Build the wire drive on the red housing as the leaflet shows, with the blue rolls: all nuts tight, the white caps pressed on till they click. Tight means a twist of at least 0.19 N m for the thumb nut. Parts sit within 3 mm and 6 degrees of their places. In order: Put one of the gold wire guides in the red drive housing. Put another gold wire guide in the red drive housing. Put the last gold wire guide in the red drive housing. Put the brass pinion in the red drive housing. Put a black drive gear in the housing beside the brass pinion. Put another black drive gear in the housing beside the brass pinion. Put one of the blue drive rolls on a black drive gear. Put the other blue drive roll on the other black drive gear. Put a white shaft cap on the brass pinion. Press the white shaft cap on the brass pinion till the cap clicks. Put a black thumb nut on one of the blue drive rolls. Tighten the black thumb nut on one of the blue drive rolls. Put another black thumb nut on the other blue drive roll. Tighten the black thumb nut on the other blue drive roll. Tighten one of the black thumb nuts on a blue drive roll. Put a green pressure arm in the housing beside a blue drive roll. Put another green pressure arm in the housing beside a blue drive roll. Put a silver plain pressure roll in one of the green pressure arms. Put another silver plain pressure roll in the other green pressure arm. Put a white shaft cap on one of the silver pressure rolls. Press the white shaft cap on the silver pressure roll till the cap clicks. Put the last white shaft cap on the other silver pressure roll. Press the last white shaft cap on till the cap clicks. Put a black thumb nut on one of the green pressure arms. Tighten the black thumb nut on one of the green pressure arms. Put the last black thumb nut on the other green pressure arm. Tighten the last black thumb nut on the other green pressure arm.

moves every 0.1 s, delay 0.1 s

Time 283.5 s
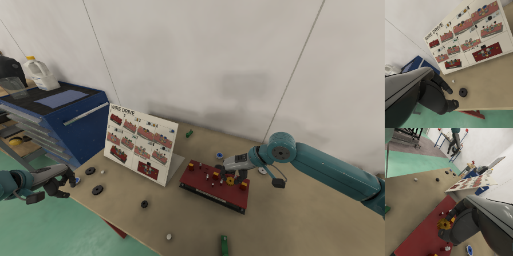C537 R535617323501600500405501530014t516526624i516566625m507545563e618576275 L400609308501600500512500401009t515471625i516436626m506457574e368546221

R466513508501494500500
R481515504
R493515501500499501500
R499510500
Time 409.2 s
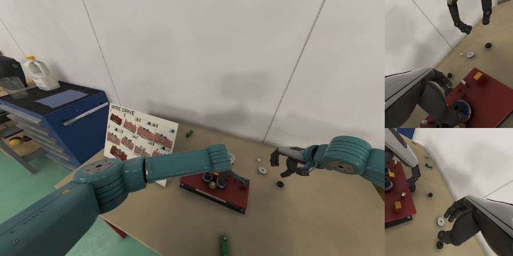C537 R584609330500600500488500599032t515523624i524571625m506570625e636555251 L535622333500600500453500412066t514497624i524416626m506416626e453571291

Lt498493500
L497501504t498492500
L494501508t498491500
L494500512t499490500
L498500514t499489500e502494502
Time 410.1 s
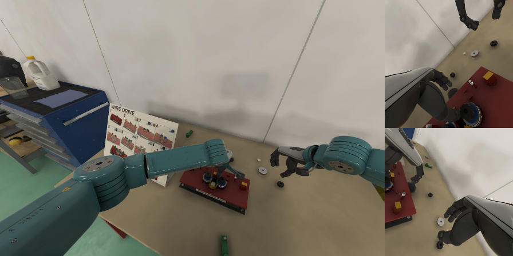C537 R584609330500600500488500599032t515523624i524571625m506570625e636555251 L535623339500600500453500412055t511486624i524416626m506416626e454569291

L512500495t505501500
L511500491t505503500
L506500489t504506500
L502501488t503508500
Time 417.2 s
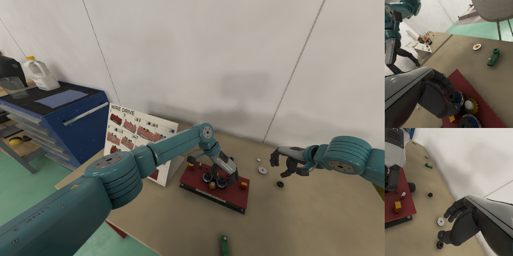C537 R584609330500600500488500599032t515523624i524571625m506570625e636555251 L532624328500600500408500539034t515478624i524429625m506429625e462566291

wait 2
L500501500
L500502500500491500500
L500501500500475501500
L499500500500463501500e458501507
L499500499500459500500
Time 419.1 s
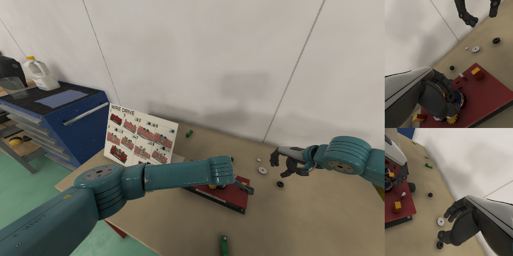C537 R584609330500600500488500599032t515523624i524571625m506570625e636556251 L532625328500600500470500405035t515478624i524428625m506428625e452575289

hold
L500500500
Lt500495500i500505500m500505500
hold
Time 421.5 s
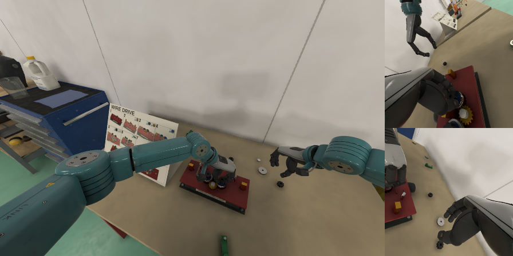C537 R584609330500600500488500599032t515523624i524571625m506570625e636556251 L532625327500600500401500485016t516470624i524439625m506439625e445567293

L500500501500531501500
L500500501500538500500
L500500500500536500500
L500499500500523500500t500466485m500516493
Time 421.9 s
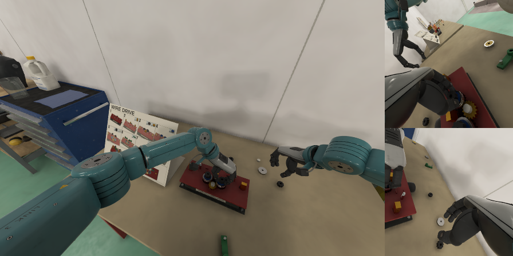C537 R584609330500600500488500599032t515523624i524571625m506570625e636556251 L532625328500600500403500526016t518470624i524438625m506439625e454568292

L500499500500509500500
hold
hold
hold
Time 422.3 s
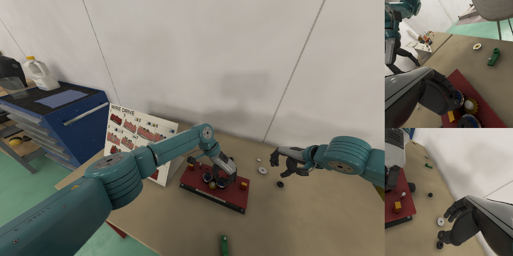C537 R584609330500600500488500599032t515523624i524571625m506570625e636556251 L532625328500600500408500539017t518470624i524439625m507439625e462566291

Lt499482494i498509497m499509496
L500499499t500499500i500500501m500501500
Lt500501500i500499500m500499500
Lt500501500i500499500m500498500
Lt500501499i500498499m500498499
L500500500500498500500t500502500i500497500m500497500
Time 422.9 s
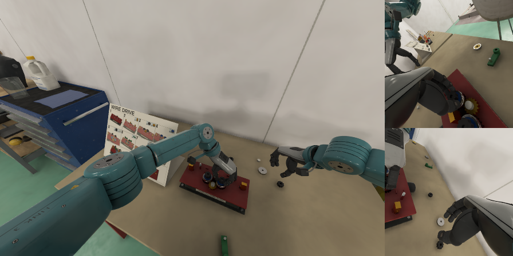C537 R584609330500600500488500599032t515523624i524571625m506570625e636556251 L532624328500600500408500539021t518473624i525437626m507437626e462566291

L500501501500484500500t499507500i500492500m500491500
L499501501500468500500t498506500i499493500m500492500e460504507
L499500500500459500500t498503500m500495500
L499500498500458499500t498500500e465501503
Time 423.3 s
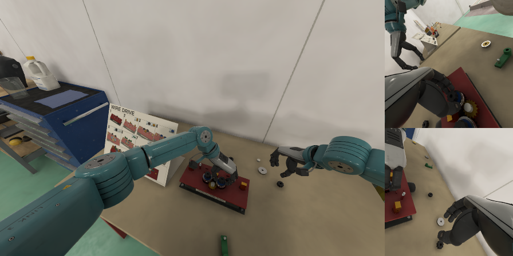C537 R584609330500600500488500599032t515523624i524571625m506570625e636556251 L532625328499600500401499517033t517478624i524430626m507429626e453567292

L501500498500458499500e478512497
L501500499499457499500
L501499500500456500500e498514494
L500499501500454500500e507510496
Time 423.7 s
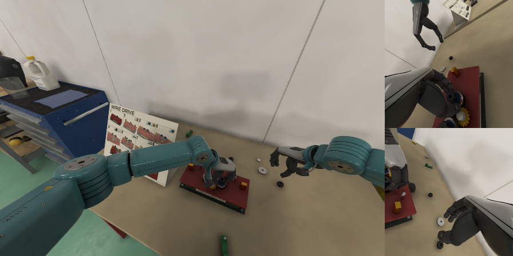C537 R584609330500600500488500599032t515523624i524571625m506570625e636555251 L532625327499600500409499458035t515478624i524428626m507428626e443570292

L501500501501453499500
L500500501501453500500e524508495
L500500500500463500500
L500500500500481500500
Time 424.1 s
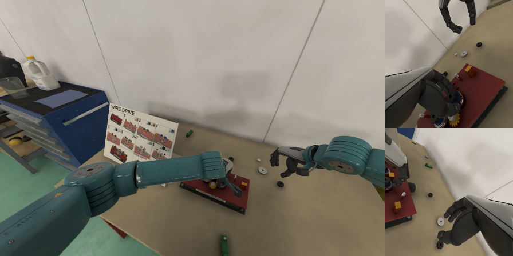C537 R584609330500600500488500599032t515523624i524571625m506570625e636555251 L532624328500600500454500411035t515478624i524428626m507428626e449574290

hold
hold
L500500500500500501500
hold
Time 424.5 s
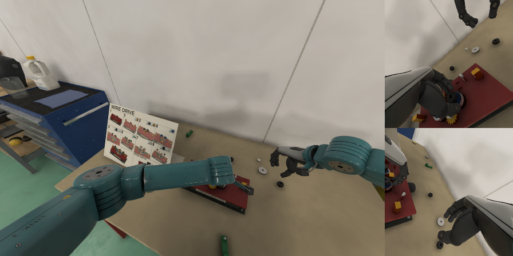C537 R584609330500600500488500599032t515523624i524571625m506570625e636555251 L532624328501600500469500405035t515478624i524428626m507428626e452575289

hold
Lt500497500i500503500m499504500
Lt500495500i500505500m499506500
Li500505500
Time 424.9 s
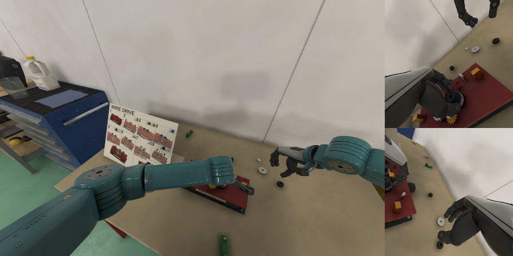C537 R584609330500600500488500599032t515523624i524571625m506570625e636555251 L532624328500600500469500405034t515478624i524429626m507429626e452575289

Lt500496500i500506500m500506500
Lt500496500i500506500m500506500
L500501500500503501500t500496500i500506500m500506500
L501501500500520501500t500501500i500506500m500501499
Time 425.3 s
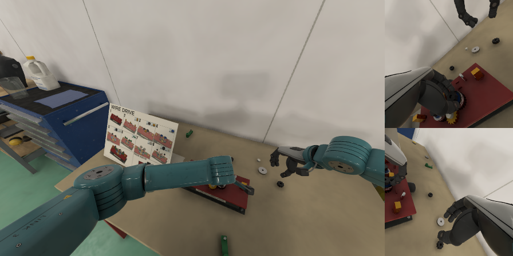C537 R584609330500600500488500599032t515523624i524571625m506570625e636555251 L532624328500600500469500405022t516473624i524436626m506436626e452575289

L500501500500537500500t500493498i499504499m500504498
L499501499499547499500t501478493i498509496m500510495e475486508
L499500500499545500500t502466486i497515493m499516492
L500499500500529499500t501465485i497518493m499518492
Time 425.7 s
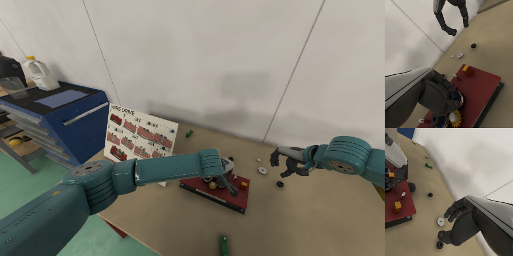C537 R584609330500600500488500599032t515523624i524571625m506570625e636555251 L533625327499600500431499427018t518471624i523438626m506437625e445572291

L501499500i497519493
Lt497470487i498517494m500514494
Lt497466485i498519493m500515493
Lt496466484i498519492
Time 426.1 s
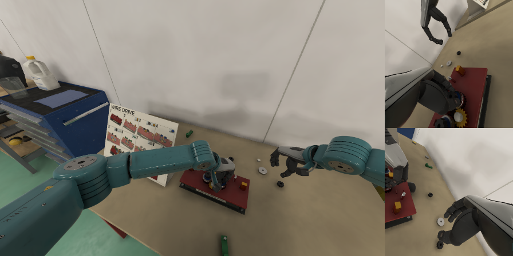C537 R584609330500600500488500599032t515523624i524571625m506570625e636555251 L532625328500600500415500447016t521470624i523438626m504440625e443570292

Lt497482494i499510497m501508497
L500499500500501500500t501500500i499500500m501500500
L500498500t500501500i500499500m501499500
Lt500501500i499498500m500498500
Lt499501500i500498500m500498500
L500500500t499502500i500497500m500498500
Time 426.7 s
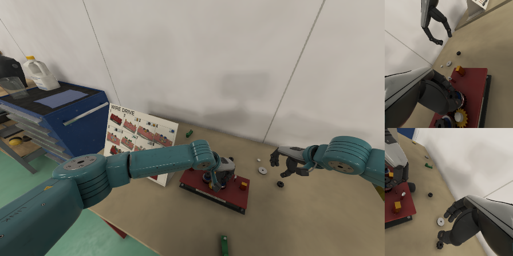C537 R584609330500600500488500599032t515523624i524571625m506570625e636555251 L532624328500600500415500447020t522472624i523436626m505438625e443569292

L500501500500489501500t497507500i500493500m500491500
L500502500500471501500t495506500i501494500m501490500
L500501499500457500500t495503500m501493500
L501500500501452499500m501498500
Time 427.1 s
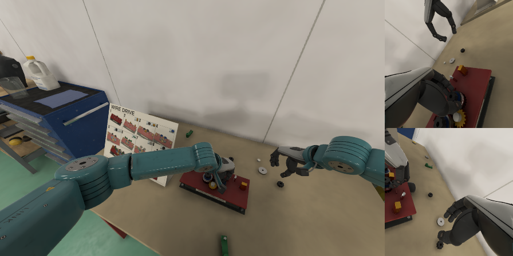C537 R584609330500600500488500599032t515523624i524571625m506570625e636555251 L532625328499600500426499433032t519477624i523430626m505430625e444571292

L501499500501461500500
L500499500501480500500
hold
hold
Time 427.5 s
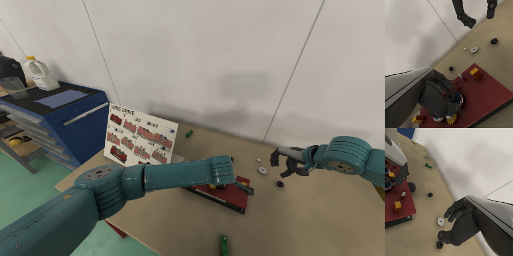C537 R584609330500600500488500599032t515523624i524571625m506570625e636556251 L532624327500600500469500405034t516478624i523429626m506428625e452575289

hold
Lt499497500i500505500m501503500
Lt499495500i500507500m501505500
Lm500505500
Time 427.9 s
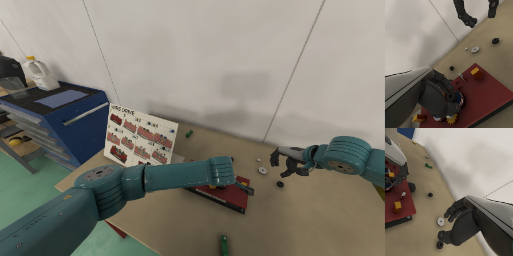C537 R584609330500600500488500599032t515523624i524571625m506570625e636556251 L532624327500600500469500405033t516477624i524429626m506429625e452575289

Lt500495500i500507499m500506500
Lt500496500i500507500m500506500
Lt500496500m500506500
Lt501494499i500504499m500503499
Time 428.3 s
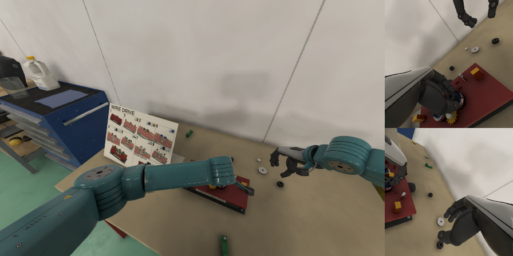C537 R584609330500600500488500599032t515523624i524571625m506570625e636555251 L532624327500600500469500405021t515472625i524437626m507435626e452575289

Lt502480494i498510496m499508496
Lt504467486i497516493m499514492
Lt504464483i497518492m499516491
L500500500500501500500t504464484i497520492m499517492
L500500501500508500500e494495503
L500500501500515500500t503468486i496518493m500516493
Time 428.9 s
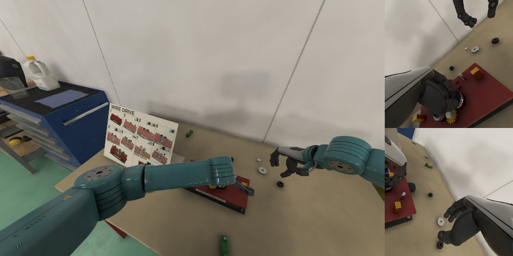C537 R584609330500600500488500599032t515523624i524571625m506570625e636555251 L532625327500600500468500405016t515470624i525439625m506438625e452575289

L499500501500520500500t504466485
L499500501499521500500t503464483i495519492
L500500501499521500500m499516493
L500500501500520500500t500464484
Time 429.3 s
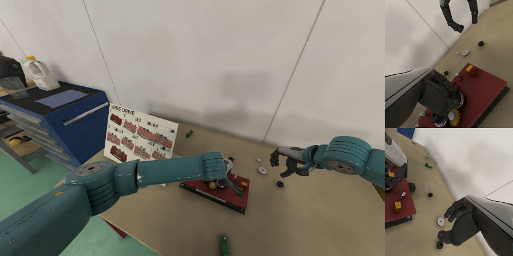C537 R584609330500600500488500599032t515523624i524571625m506570625e636556251 L532625328500600500446500416017t519470624i524438626m507439625e447573291

L499500501500520500500
L499500501500519500500
L499500501500513500500t497464483m500513493
hold
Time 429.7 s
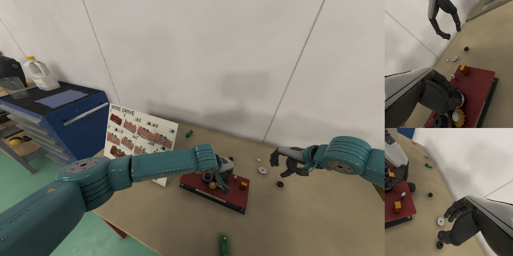C537 R584609330500600500488500599032t515523624i524571625m506570625e636556251 L532625328499600500424499435016t521470624i523438626m506440624e444571292

Lt494464483m500513494
hold
Lt493465484
L499500501500504500500
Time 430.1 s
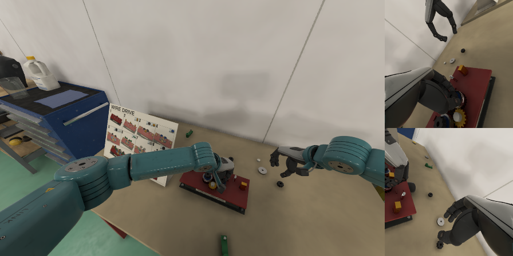C537 R584609330500600500488500599032t515523624i524571625m506570625e636556251 L532625328500600500421500438016t522470624i523438626m507439625e443571292

L499500501500512500500e497493503
L499500501500518500500t492465483
L498500502500520500500
L498500502500516500500
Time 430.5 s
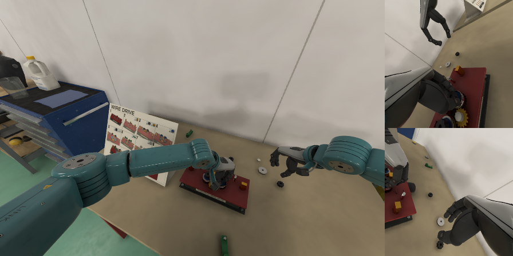C537 R584609330500600500488500599032t515523624i524571625m506570625e636555251 L532624328500600500412500453016t522469624i523438626m507439625e443569293

L498500502500509500500t490465483
hold
hold
Lt489465483
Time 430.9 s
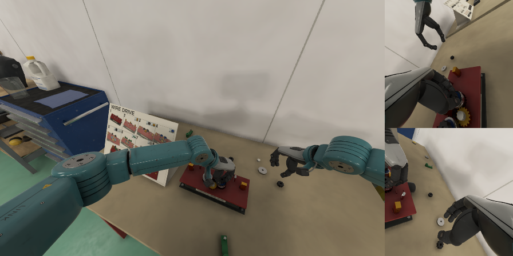C537 R584609330500600500488500599032t515523624i524571625m506570625e636555251 L532624328500600500407500463016t522469624i523438626m507439625e443568293

L499500502500502501500
L498500502500508501500t488465483
L498500503500516500500
L498500503500520500500
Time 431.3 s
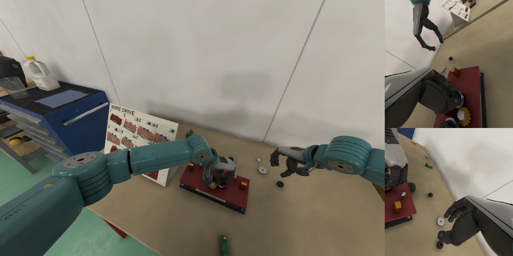C537 R584609330500600500488500599032t515523624i524571625m506570625e636555251 L532624328500600500405500470016t521469624i523438626m507439625e443568293

L498500504500520500500t487465483
L498500503500513500500
hold
L498500504501502501500
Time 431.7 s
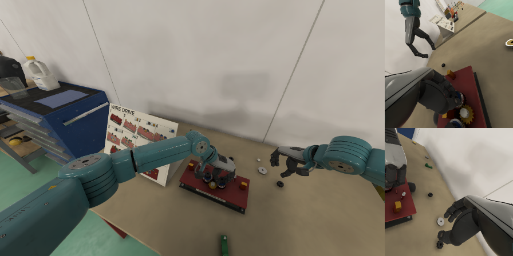C537 R584609330500600500488500599032t515523624i524571625m506570625e636555251 L532624328501600499400500491016t521469624i523438626m506439625e446569293

hold
hold
L498500504500509500500
L498500505500517500500
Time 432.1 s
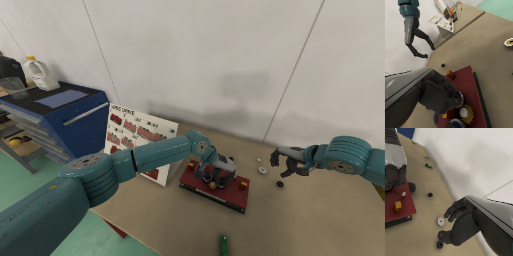C537 R584609330500600500488500599032t515523624i524571625m506570625e636555251 L532624328500600500400500492016t521469624i523438626m506439625e447569293

L498500505500521501500
L499500504500520501500t488466484m499514494e522492499
L499500501500513501500t498471487i497523491e515492500
L495500501t515486495i497522492m498514493
